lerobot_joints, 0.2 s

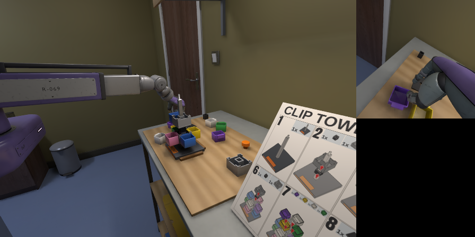R joints -15 83 122 7 -46 13, 727 223 88, -6 24 -97, 100 7 -4, 7, tips 15 28 122, 15 64 122, 7 36 86, -9 32 79, -18 32 70. Torso joints 702. Base. Camera 423 -634 395, 32 88 -34, 92 -37 -10
{"j1.pos": -14.6, "j2.pos": 82.6, "j3.pos": 121.8, "j4.pos": 7.1, "j5.pos": -46.0, "j6.pos": 12.6, "grip.pos": 8, "thumb_x.pos": 15.0, "thumb_y.pos": 28.0, "thumb_z.pos": 122.5, "index_x.pos": 15.5, "index_y.pos": 64.1, "index_z.pos": 122.5, "middle_x.pos": 6.7, "middle_y.pos": 36.3, "middle_z.pos": 86.3, "ring_x.pos": -8.7, "ring_y.pos": 31.5, "ring_z.pos": 78.6, "little_x.pos": -18.0, "little_y.pos": 32.0, "little_z.pos": 70.3, "t1.pos": 702.0, "forward.pos": 0.0, "left.pos": 0.0, "turn_left.pos": 0.0}

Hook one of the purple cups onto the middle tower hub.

{"j1.pos": -14.7, "j2.pos": 82.3, "j3.pos": 122.7, "j4.pos": 7.8, "j5.pos": -45.6, "j6.pos": 12.5, "grip.pos": 0, "thumb_x.pos": 16.0, "thumb_y.pos": 36.0, "thumb_z.pos": 120.5, "index_x.pos": 16.5, "index_y.pos": 56.1, "index_z.pos": 121.5, "middle_x.pos": 6.7, "middle_y.pos": 35.3, "middle_z.pos": 84.3, "ring_x.pos": -8.7, "ring_y.pos": 30.5, "ring_z.pos": 75.6, "little_x.pos": -17.0, "little_y.pos": 32.0, "little_z.pos": 68.3, "t1.pos": 702.0, "forward.pos": 0.0, "left.pos": 0.0, "turn_left.pos": 0.0}
